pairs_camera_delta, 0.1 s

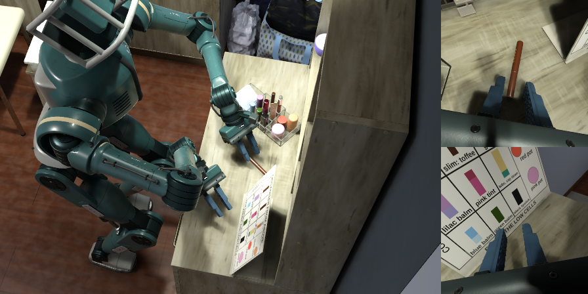R 9 180 1821, 56 82 8, -76 55 -33, 24. L 95 20 1947, 41 81 42, -76 56 -34, 28. Base. Camera 1722, 1 -52 -86

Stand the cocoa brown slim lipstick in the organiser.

L: position x=+3 y=+6 z=+7 rotation rx=-0.1 ry=+0.1 rz=+0.1 | base forward=+0 left=+0 turn_left=+0.0
